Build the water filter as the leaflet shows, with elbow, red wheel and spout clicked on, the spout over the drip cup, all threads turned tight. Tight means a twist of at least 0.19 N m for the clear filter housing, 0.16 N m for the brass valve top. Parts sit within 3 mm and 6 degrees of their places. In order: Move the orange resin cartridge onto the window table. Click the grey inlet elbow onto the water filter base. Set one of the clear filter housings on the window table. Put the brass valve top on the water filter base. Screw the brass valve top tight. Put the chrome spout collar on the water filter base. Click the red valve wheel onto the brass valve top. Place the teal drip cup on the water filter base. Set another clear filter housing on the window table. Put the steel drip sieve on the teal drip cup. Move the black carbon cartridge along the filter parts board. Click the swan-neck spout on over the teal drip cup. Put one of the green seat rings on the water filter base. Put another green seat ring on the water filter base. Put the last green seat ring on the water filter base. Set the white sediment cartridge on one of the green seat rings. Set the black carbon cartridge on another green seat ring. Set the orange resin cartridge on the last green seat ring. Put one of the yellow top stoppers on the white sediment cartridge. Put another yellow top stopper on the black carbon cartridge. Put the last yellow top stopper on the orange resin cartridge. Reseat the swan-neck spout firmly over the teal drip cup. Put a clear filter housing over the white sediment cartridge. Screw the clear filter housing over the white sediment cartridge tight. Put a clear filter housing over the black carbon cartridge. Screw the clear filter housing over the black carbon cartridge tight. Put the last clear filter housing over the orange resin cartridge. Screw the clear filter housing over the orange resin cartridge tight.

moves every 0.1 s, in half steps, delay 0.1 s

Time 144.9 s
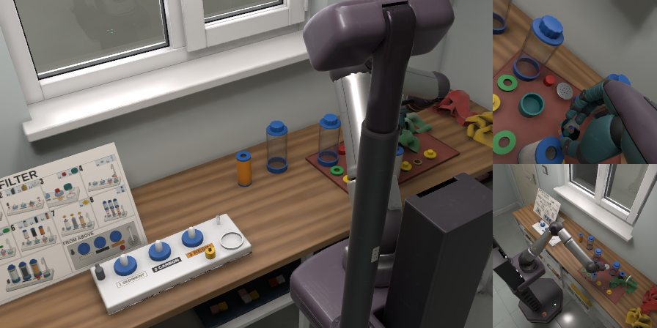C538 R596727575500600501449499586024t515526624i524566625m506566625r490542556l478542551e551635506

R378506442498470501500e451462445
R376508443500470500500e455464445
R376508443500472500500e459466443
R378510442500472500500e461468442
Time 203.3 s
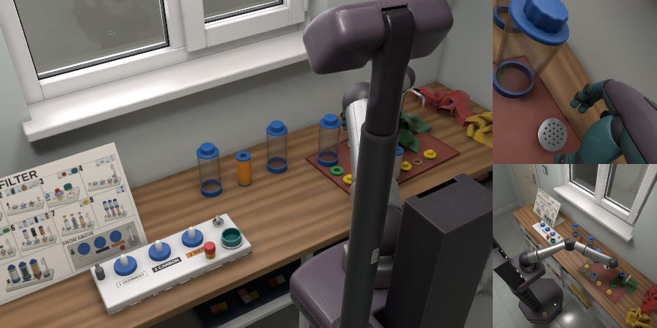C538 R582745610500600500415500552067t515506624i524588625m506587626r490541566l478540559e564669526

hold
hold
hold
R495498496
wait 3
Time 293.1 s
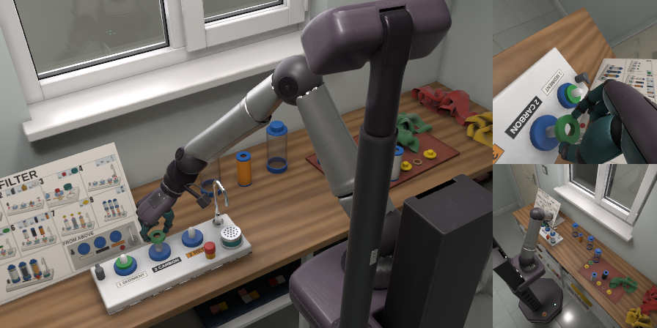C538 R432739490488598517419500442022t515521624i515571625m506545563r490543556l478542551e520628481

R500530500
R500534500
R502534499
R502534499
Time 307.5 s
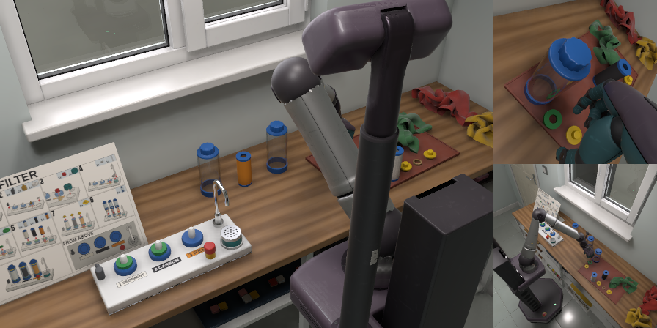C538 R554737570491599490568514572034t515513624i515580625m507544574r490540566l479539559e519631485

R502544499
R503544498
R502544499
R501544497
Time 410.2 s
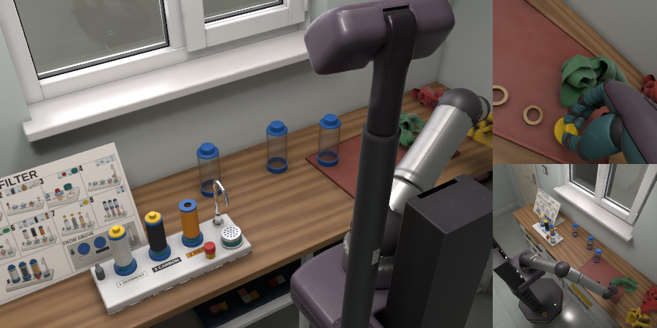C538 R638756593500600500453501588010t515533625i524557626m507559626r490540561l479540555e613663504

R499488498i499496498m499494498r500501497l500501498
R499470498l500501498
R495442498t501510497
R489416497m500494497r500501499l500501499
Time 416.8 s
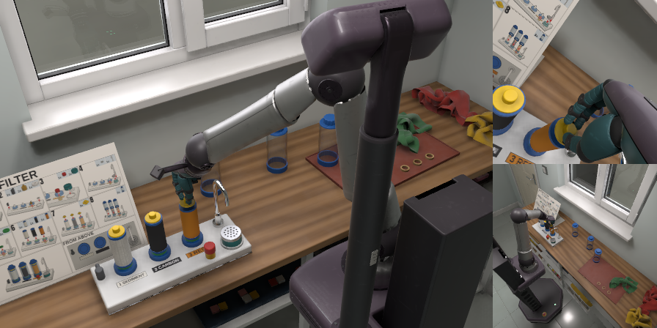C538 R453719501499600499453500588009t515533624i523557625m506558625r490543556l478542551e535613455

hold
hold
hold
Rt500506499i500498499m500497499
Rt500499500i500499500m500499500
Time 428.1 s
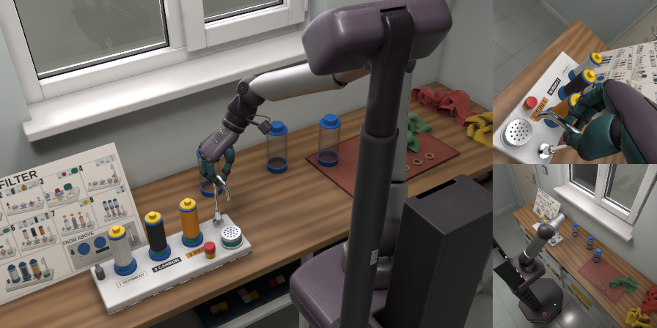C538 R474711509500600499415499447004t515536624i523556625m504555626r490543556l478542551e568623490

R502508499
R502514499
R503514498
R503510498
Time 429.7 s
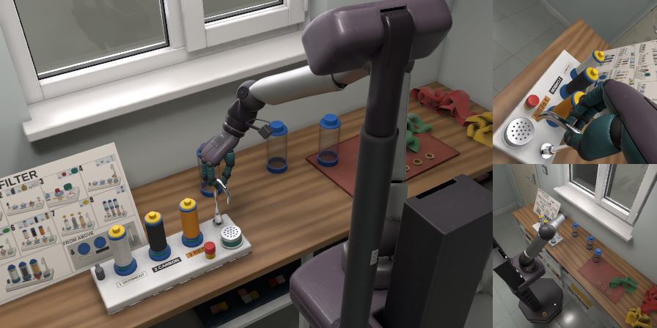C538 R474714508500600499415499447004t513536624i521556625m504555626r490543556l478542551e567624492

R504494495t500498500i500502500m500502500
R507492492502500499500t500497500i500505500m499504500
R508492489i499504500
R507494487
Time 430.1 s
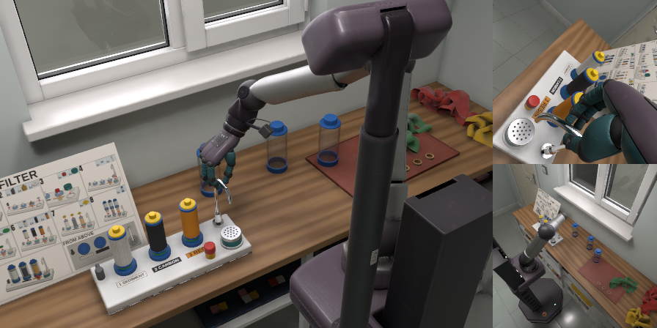C538 R475713508500600500415500447011t513533624i522559625m504558626r490543556l478542551e568623491

Rt501500500i500501500m501503500r500499504l501498502
R503498494t501500500i502500500l500499503
Rm502502499r500498507l501498505
Rt501500500l500500504
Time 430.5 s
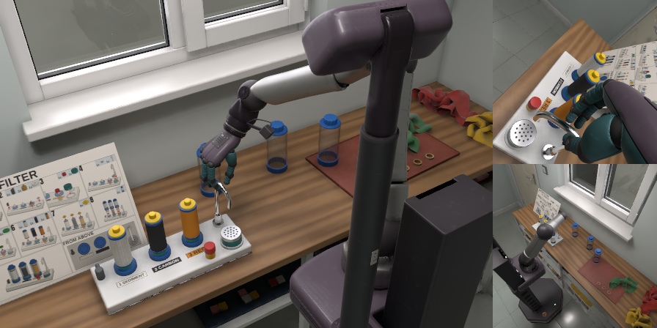C538 R475713507500600500415500447014t514532624i522561625m505561626r490541560l478540554e568622489

Ri501501500r500500504l500499502
Rr500500502l500500502
Rt500504500i501496500m500496500r500500503l501499503
hold
Rm500496500
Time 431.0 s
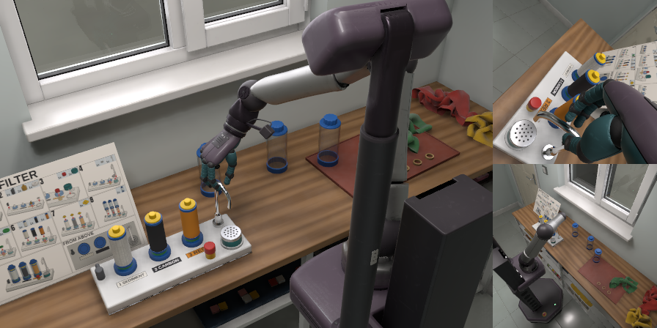C538 R475713506500600500415500447013t515533624i524561625m506561625r490541564l478539558e568622489

Rt500504500i500495500m500495500
Ri500495500
Rt500503500i500495500m500495500
Rt500501500i499499500m501500500
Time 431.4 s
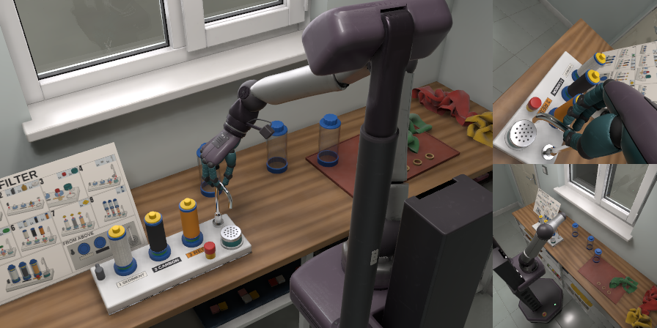C538 R475713506500600500415500447003t515537624i524555626m506555625r490541566l479539559e568622489

Rt501507497i499497498m500498498r500500499l500500499
Rt501510497i499496498m500496498r500500498
Rt501509498l500500498
R501500502t500506499r500500498
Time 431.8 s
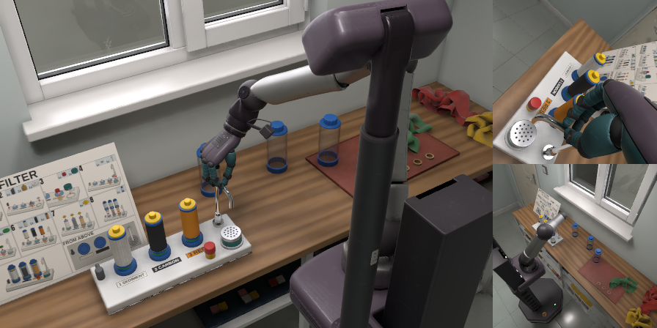C538 R475712506500600500415500447000t515540623i524553625m506554625r490541565l478539559e568622489

R498500505
R497502506500502500500
R495504507500506500500
R496506505500508500500
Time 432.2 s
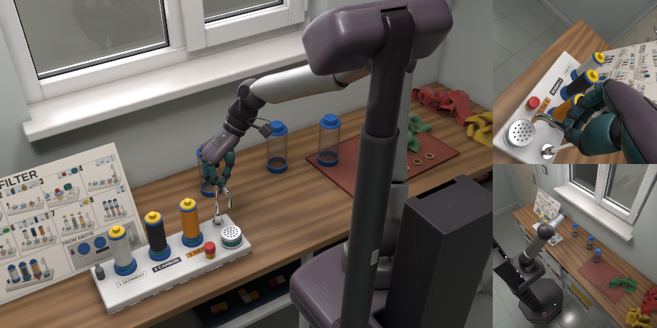C538 R475712507500600500415500448000t515541624i524552625m507554625r490541564l478539557e568622490

R497510504
R501514502
R503520501
R504522503
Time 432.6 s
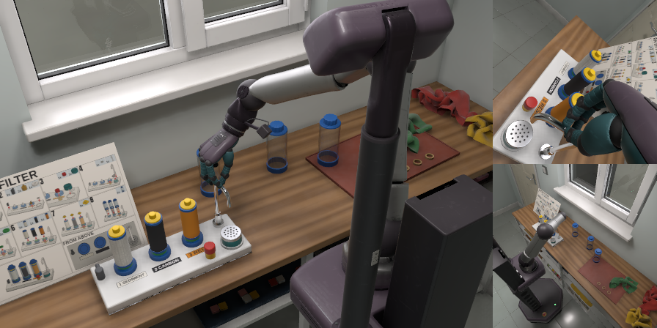C538 R474712508500600500413500450000t515541624i524552625m507554625r490541563l478539557e567622490

R504524503
R504526503
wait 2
R504516503t500503499m500497499
R504510503t500501500i500499500m500499500
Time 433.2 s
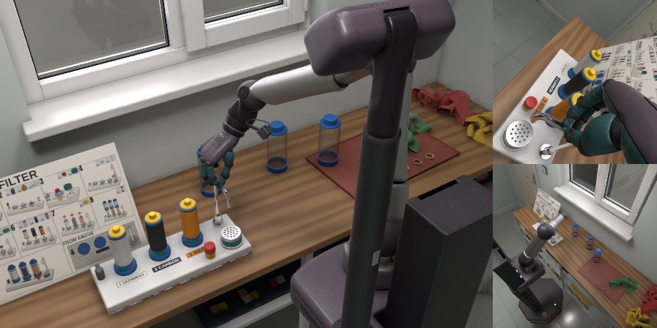C538 R474713508500600500413500450000t515541624i524552625m507554625r490541563l478539557e567623490

Rt500499500i500501500m500501500
R503512501t500496500i500503500m500503500
Rt500494500i500506500m500506500
R503512501t499491501i501509501m500508500r500500501l500500501
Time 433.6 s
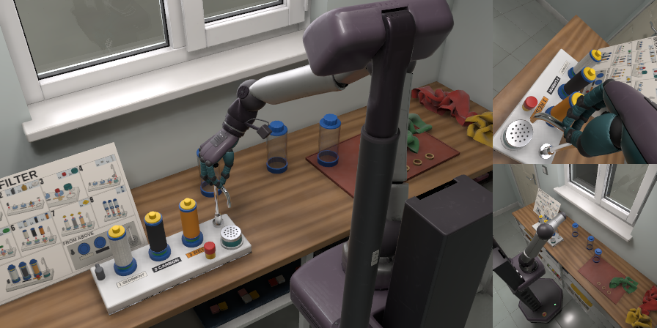C538 R474713508500600500413500450000t516540623i524553624m507556625r490541563l478539557e567623490

Rt499489502i500509501r500500502l500500502
Rt499491501i500507500m500502500
Rt500498500i499502500l501500501
Rt500502500i500499500r500500501
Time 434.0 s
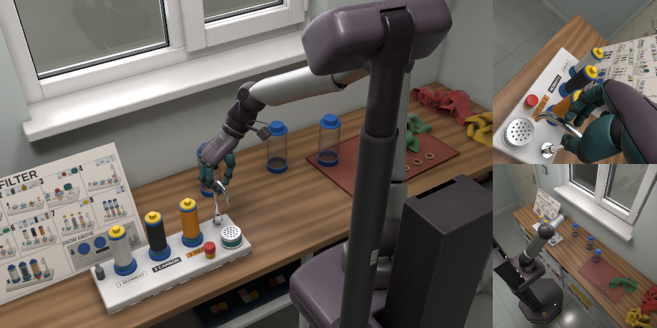C538 R474714508500600500413500450018t515530624i524563625m507563625r490541565l478539559e567623491

Rt500506500i500496500m500495500
Ri500496500
Rt500505500i500496500m500495500
Rt500504500i500496500
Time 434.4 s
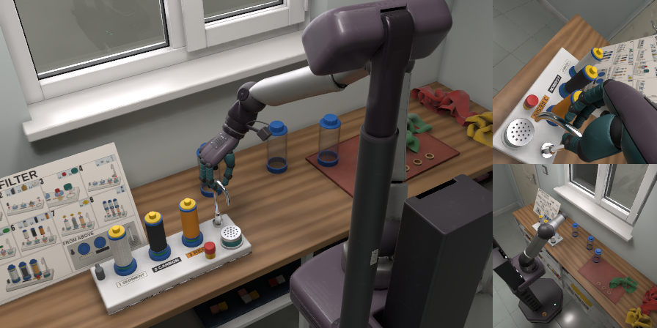C538 R474714508500600500413500450011t515533624i524560625m507559625r490541566l479539559e567623491

Rt501500500i500495500m499500500
Rt500501499i499500500m499498499
Rt501508498i499497499m499495498r500500499
Rt501515495i499495497m500492496r500500497l500500498
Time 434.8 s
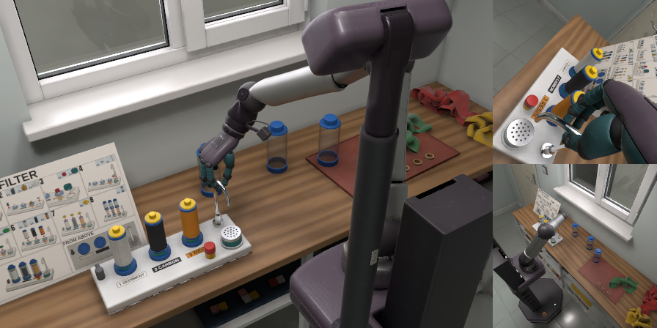C538 R474714508500600500413500450009t515534624i524558626m506558626r490541566l479539559e567623491

Rt502518494i499492497m500491496l501500497
Rr500500497
Rm499491496r500500497l501501497
Rt501516494
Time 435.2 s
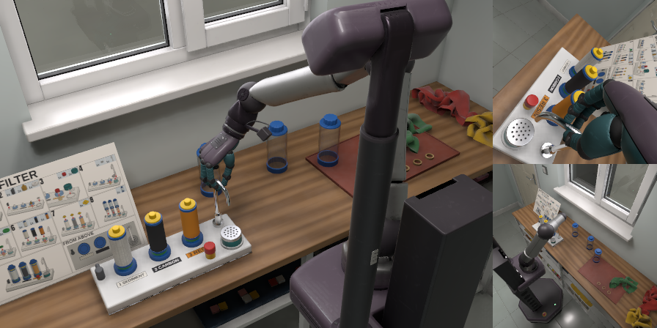C538 R474714508500600500413500450006t515536624i524558625m507557625r490540563l479539556e567623491

Rr500500497l500500498
R502498499r500500497l500500498
R502496499
R502494499r500501497l500501498
hold
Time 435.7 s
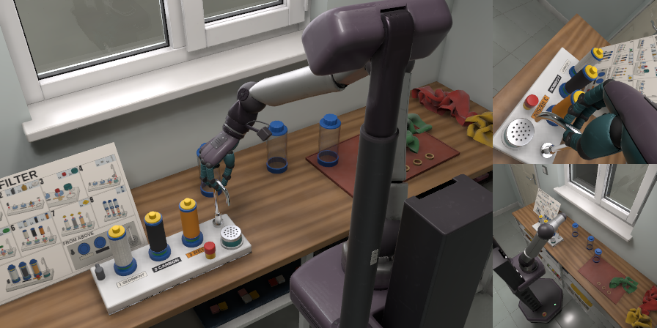C538 R474714508500600500413500450006t515536624i524558625m506557625r490540559l479540553e567623491

hold
R502494499t501512496i499494498m500493497
Rt500504499i500498499m500498499
R502492499t500499500i500501500m500501500r500500501
Rt500497500i500503500m500503500
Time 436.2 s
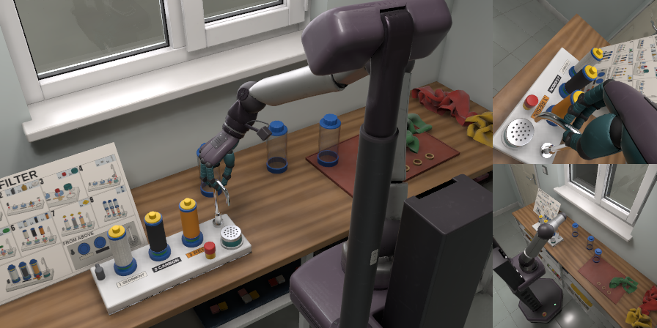C538 R474714508500600500413500450007t515535624i524558625m507558626r490541557l479540552e567623490

Rt500495500i500505500m500505500
Rt500490500i500509500m500510500r500499504l500500503
Rt500493500r500499504l500499503
hold
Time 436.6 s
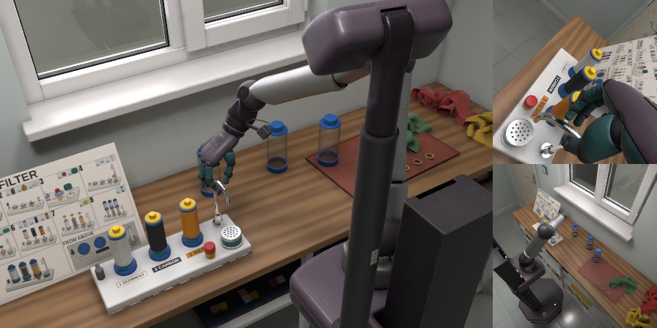C538 R474713508500600500413500450024t515527624i524566625m507567626r490540561l478540554e567623490

Rt500499500m500501500r500500502l501498503
R502494499t500492500i500508500m500507499r500500502
R502478499t500485500i500514500m500514499r500500502l501499503
R502456503m500513500r500500502
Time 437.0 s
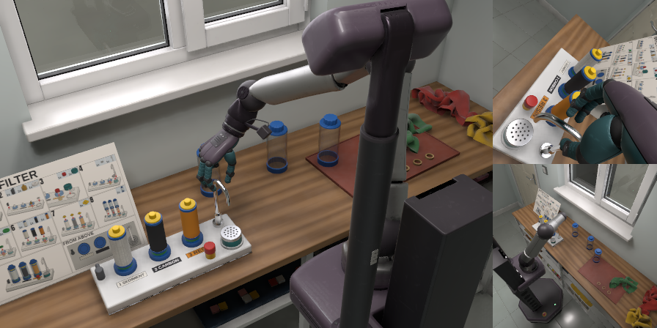C538 R474713508500600500413500450034t515523624i524572625m507571625r490540563l479538557e567623490

R500438512r500500502
R495432528r500500502l500501501
R490442552
R486456577l500501501
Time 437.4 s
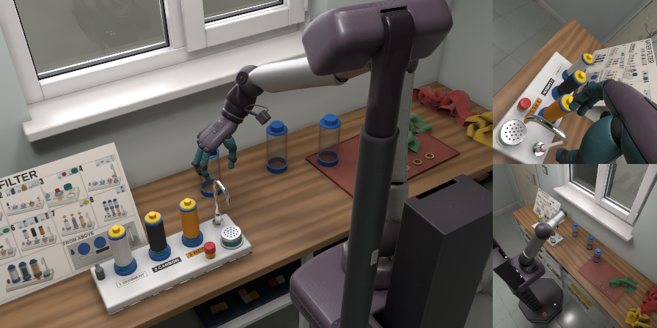C538 R474703511500600500413500450055t515512624i524582625m507582625r490540566l479539559e568621487

R480472600500502500500
R479484615
R478494620500502500500
R478500620500502500500
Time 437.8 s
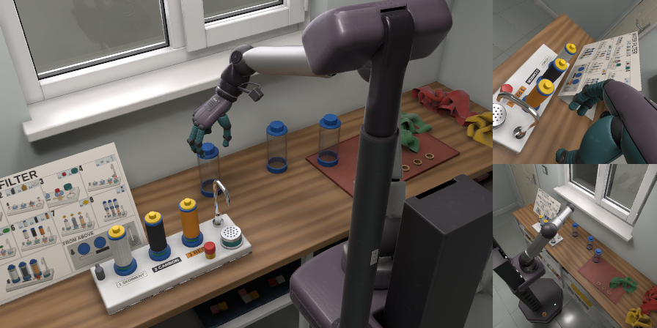C538 R469698531500600500413500451056t515511624i524582625m507582625r490540566l479539559e562628498

R476506621
R477512618
R479520610502502499500
R482530595
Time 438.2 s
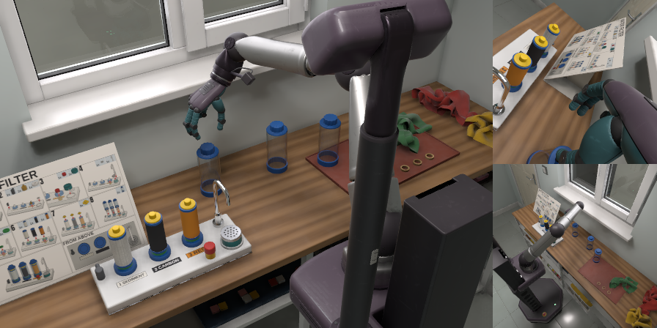C538 R465699549500600499412500452056t515511624i524582625m507582625r490540566l479539559e555637508

R487540571
R491546549
R495540528
R499530514
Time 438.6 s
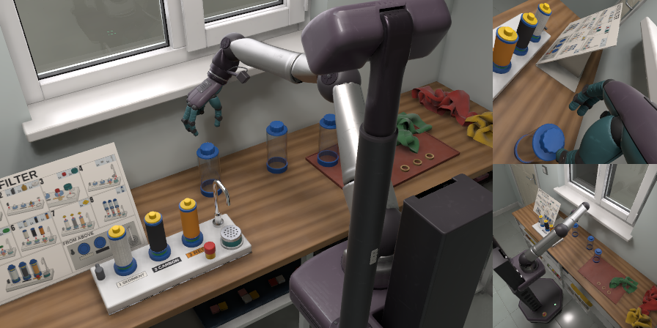C538 R463707562501600499412500452056t515511624i524582625m507582625r490540566l479539559e546650516

R501516506
hold
hold
hold
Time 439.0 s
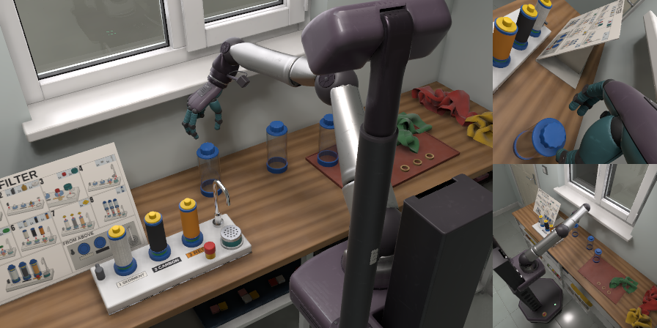C538 R462709563501600500412501452056t515511624i524582625m507582625r490540566l479539559e546651517

R501510497501502502500
R498524497
R500542496
R501552497
R501554497
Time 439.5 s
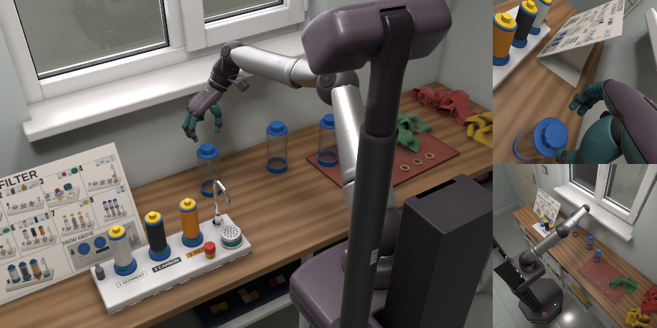C538 R462713563500600500412500453056t515511624i524582625m507582625r490540566l479539559e547652517

R502550499
R502542499
R503530498
R502518499
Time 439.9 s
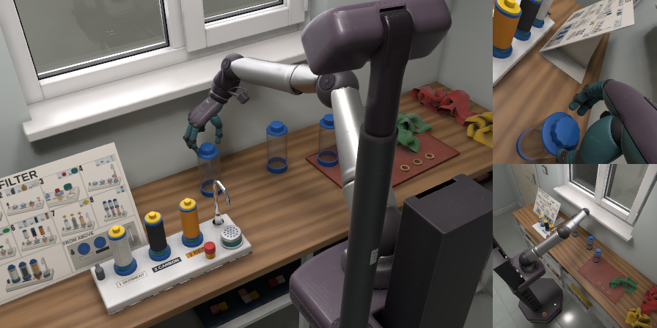C538 R462722563500600500412500453056t515511624i524582625m507582625r490540566l479539559e547654519

hold
hold
hold
hold
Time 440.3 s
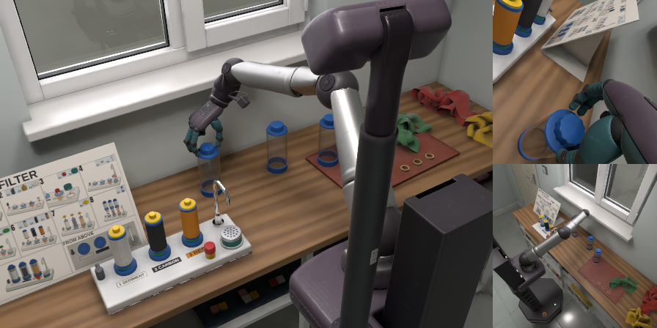C538 R462725563500600500412500453056t515511624i524582625m507582625r490540566l479539559e547655519

Rt500505500i500495500m500495500
hold
Rt500505500i500495500m500495500
Rt500504500i500495500m500495500
Rt500504500i500495500m500495500
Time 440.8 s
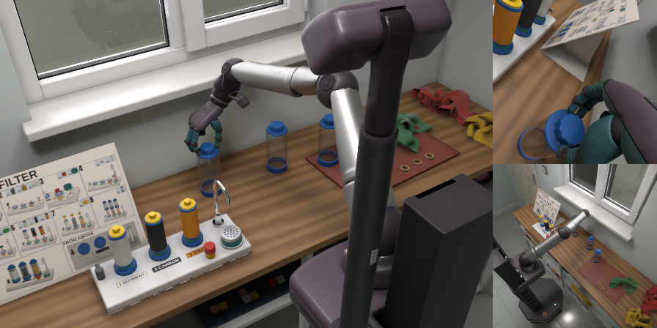C538 R462724563500600500412500453044t515517624i524576625m507576625r490540566l479539559e547655519

Rt500504500i500495500m500495500
Rt500504500i500495500m500494500
Rt500504500i500495500m500494500
Rt500501500i499500500m500499500
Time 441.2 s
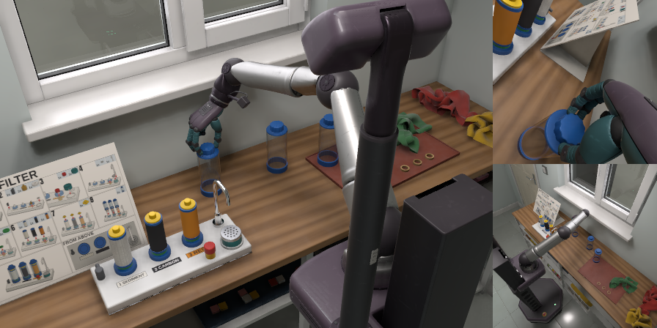C538 R462724563500600500412500453037t515519624i524571625m507571626r490540566l479539559e547655519

Rt500505499i499499500m500498499r500500499
Rt501510498i499497499m500497498r500500497l500500498
Rt501512498i500495499m499495498
Rr500500497l501500497
Rt501512498i499494499m500493498r500500497
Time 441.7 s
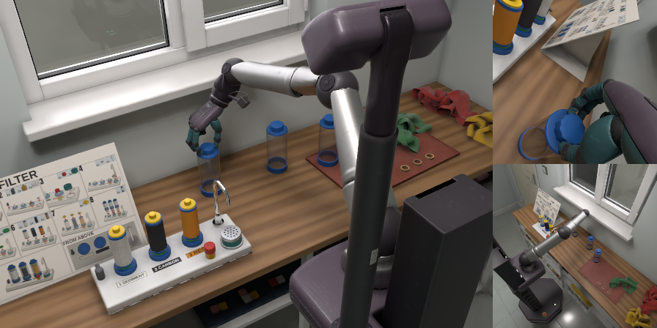C538 R462725563500600500412500453035t515520624i524571625m506571625r490540563l479539557e547655519

Rl501501498
Rr500500497l500500498
Rt500512498r500500497l500500498
hold
R503494496r500501497l500501498
R501478493
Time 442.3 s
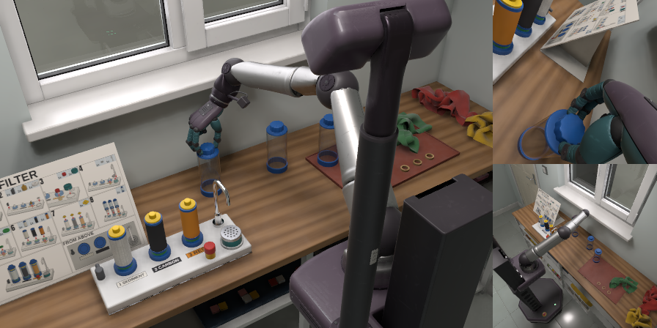C538 R462725563500600500412500453035t515520624i524570625m507570625r491540559l479540554e547655519

R496456489
R486432476r499501499l500501498
R477414458
R463410434
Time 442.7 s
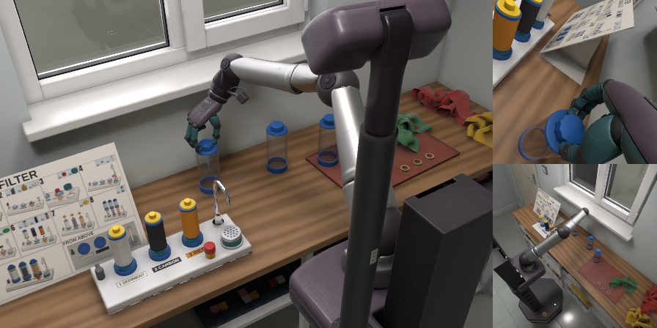C538 R461719561500600500412500453035t515520624i523570625m507570625r490541557l479541552e547652518

R451412417i500494499r500502499
R445418405
R442422400
R441426398
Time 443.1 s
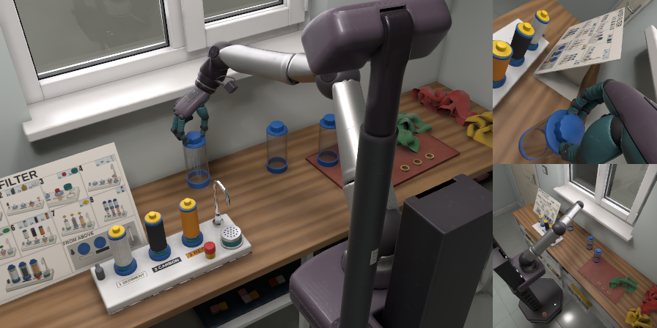C538 R453704549500600500412500453035t515520624i524570625m507570625r490543556l478541551e545643511

R441426398
R442426400
R442426400e474472462
R442426400
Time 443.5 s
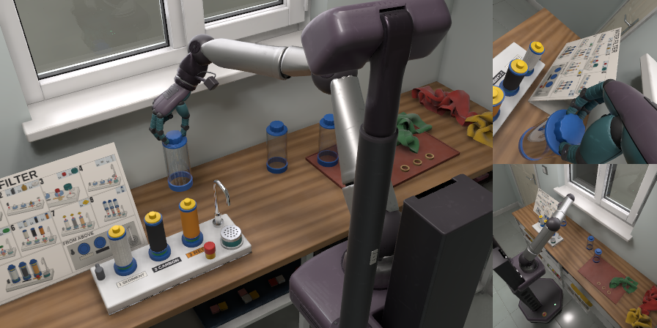C538 R443692531500600500412500453035t515520624i524570625m507570625r490543556l478541551e542635503

R441426398
R440430396
R439436394
R438446393
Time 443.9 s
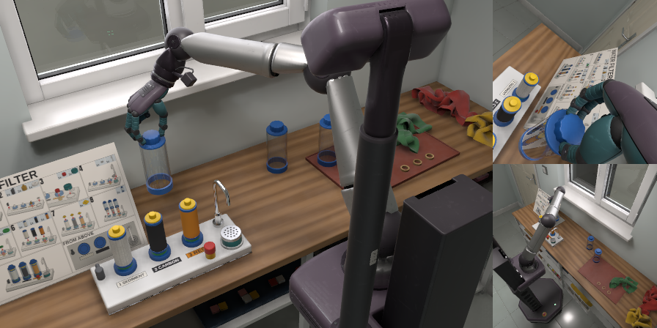C538 R432679514500600500412500453035t514520624i524570625m507570625r490543556l478541551e536630496

R438458388
R438474388
R440486394
R447500408
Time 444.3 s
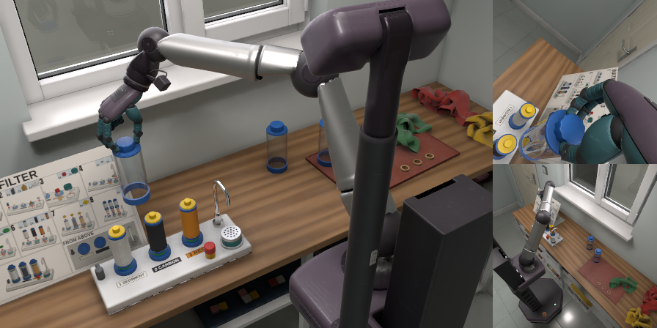C538 R421672495500600500412500453035t514520624i524570625m507570625r490543556l478541551e529628488

R458512425t502512498
R471518445
R481520462
R493512479
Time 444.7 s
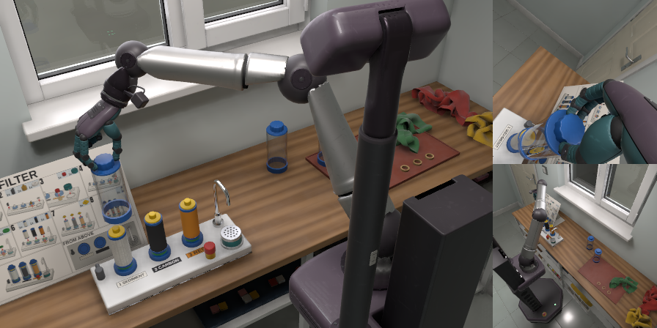C538 R413674481500600500412500453035t515520624i524570625m507570625r490543556l478541551e523629484

hold
hold
hold
R502498499
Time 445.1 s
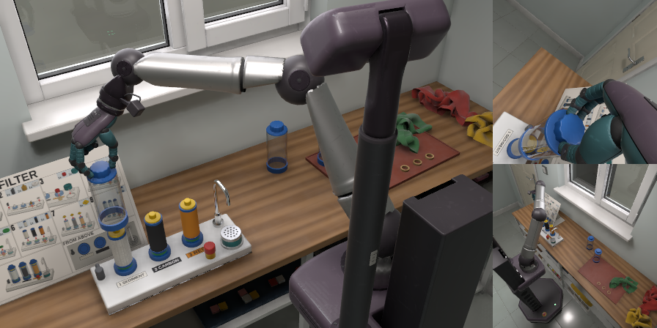C538 R411676479500600500412500453035t515520624i524570625m507570625r490543556l478541551e522629483

hold
R502506499
R500520500497500499500
R500538500
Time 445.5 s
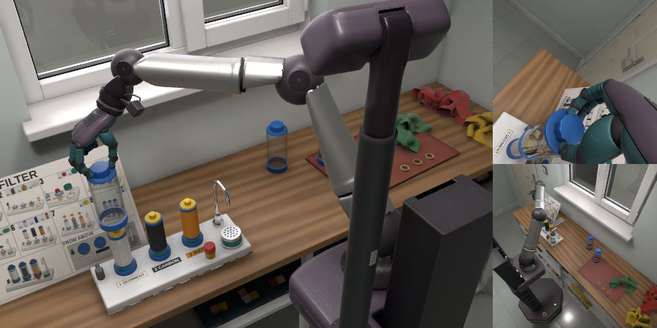C538 R411676479500600500412500453035t515520624i524570625m507570625r490543556l478541551e522629483

R502556499
R503568498
R503572498
R503574498
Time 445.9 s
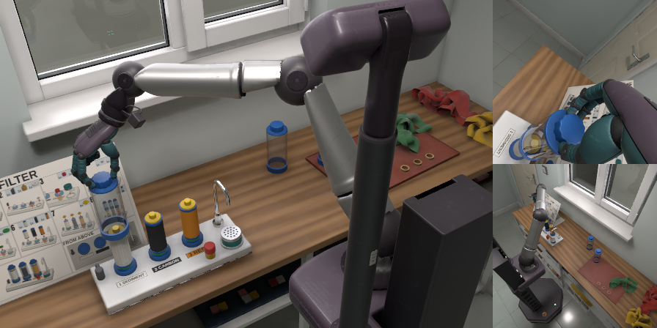C538 R411685479501600499412500453035t515520624i524570625m507570625r490543556l478541551e521630485

R504574500
R504574500m499495499
R503574498
R503572498
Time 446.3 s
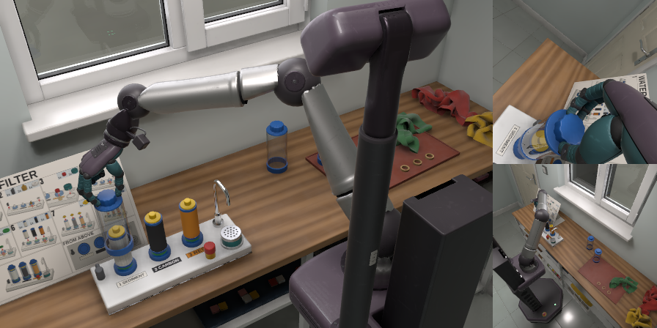C538 R411698479501600499412500453035t515520624i524570625m507570625r490543556l478541551e521633488

R503568498
R503556501
R502544499
R502528499
